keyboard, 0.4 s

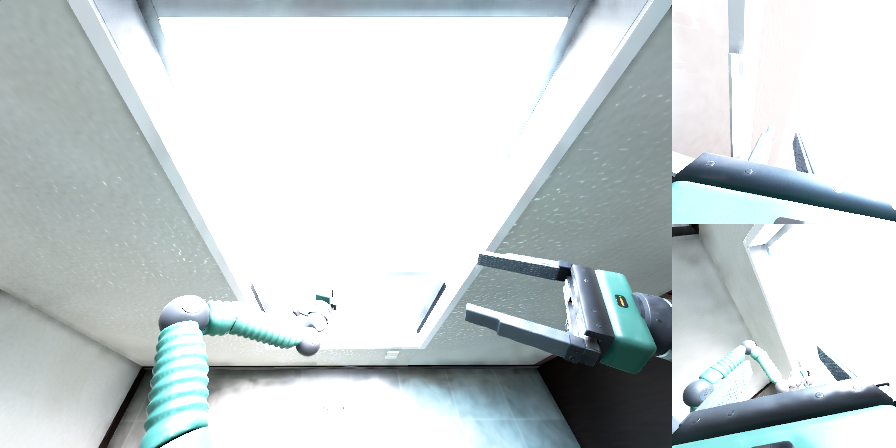R 215 297 189, -81 28 51, 55 9 83, 110. L -2 713 494, 29 14 95, 2 -99 14, 32. Base. Head 0 43. Camera 1908, 0 68 73, 100 0 0

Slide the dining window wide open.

L> a12 f87 w6 i2 q11
